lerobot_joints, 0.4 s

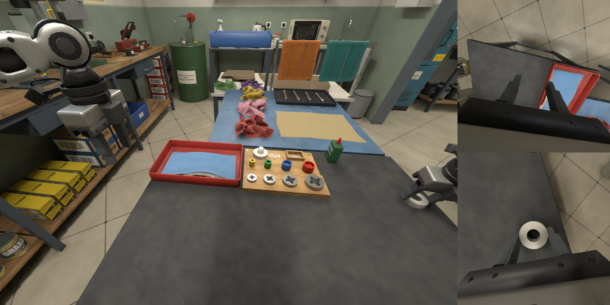R joints 85 82 -100 81 -92 62 15, 434 -550 19, 22 -6 -97, -24 -97 0, 53. L joints 103 54 -90 102 100 -99 -48, 437 253 193, 0 -1 -100, 99 -10 0, 50. Torso joints 375. Base. Head 0 39. Camera 126 0 439, 78 0 -63, 0 -100 0
{"right_j1.pos": 84.7, "right_j2.pos": 81.9, "right_j3.pos": -100.3, "right_j4.pos": 81.4, "right_j5.pos": -92.1, "right_j6.pos": 61.8, "right_j7.pos": 14.9, "right_grip.pos": 48, "left_j1.pos": 103.3, "left_j2.pos": 54.5, "left_j3.pos": -89.7, "left_j4.pos": 102.0, "left_j5.pos": 100.3, "left_j6.pos": -99.0, "left_j7.pos": -47.5, "left_grip.pos": 46, "t1.pos": 374.7, "forward.pos": 0.0, "left.pos": 0.0, "turn_left.pos": 0.0, "pan.pos": 0.0, "tilt.pos": 39.0}

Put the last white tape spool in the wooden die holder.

{"right_j1.pos": 86.7, "right_j2.pos": 82.8, "right_j3.pos": -98.4, "right_j4.pos": 82.5, "right_j5.pos": -92.6, "right_j6.pos": 65.7, "right_j7.pos": 14.9, "right_grip.pos": 44, "left_j1.pos": 103.3, "left_j2.pos": 54.5, "left_j3.pos": -89.7, "left_j4.pos": 102.0, "left_j5.pos": 100.3, "left_j6.pos": -99.0, "left_j7.pos": -47.5, "left_grip.pos": 46, "t1.pos": 374.7, "forward.pos": 0.0, "left.pos": 0.0, "turn_left.pos": 0.0, "pan.pos": 0.1, "tilt.pos": 39.0}
